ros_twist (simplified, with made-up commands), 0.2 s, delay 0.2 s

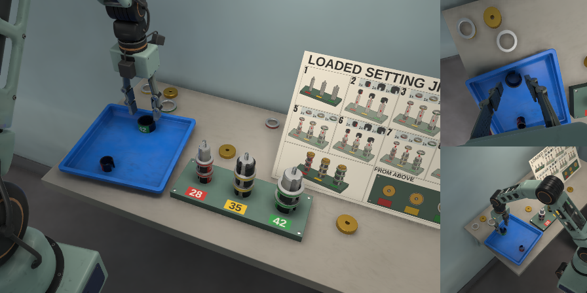R 547 8 67, 1 -1 -100, -13 -99 1, 59. Base. Camera -133 -333 653, 70 14 -70, 22 -98 2

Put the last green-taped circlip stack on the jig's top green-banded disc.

twist: {linear: {x: 0.001, y: 0.001, z: -0.006}, angular: {x: 0.00, y: 0.00, z: 0.00}}
gripper: {position: 0.059}
cmd_vel: {linear: {x: 0.000, y: 0.000}, angular: {z: 0.00}}
